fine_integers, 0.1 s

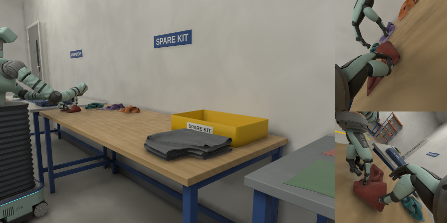R 532 -160 86, 5 31 -95, 15 94 31, 60, tips 13 3 104, 18 75 105, 3 75 105. L 441 -118 11, 19 -3 -98, -97 16 -19, 0, tips 28 -65 79, 24 -92 102, 5 -33 53. Base. Camera -671 -2087 349, 79 59 -16, 60 -80 0
53152,-16008,8612,2494,30643,4876,5962,1263,313,10447,1797,7535,10528,343,7536,10513,44147,-11766,1101,-19447,22946,-2213,0,2787,-6511,7905,2446,-9218,10156,483,-3329,5349,0,0,0

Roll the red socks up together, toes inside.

53171,-16004,8573,2499,30648,4877,6084,1266,168,10448,1806,7610,10564,344,7694,10514,44137,-11789,1041,-19447,22976,-2178,0,2786,-6504,7901,2409,-9101,10239,485,-3331,5339,-3,6,0
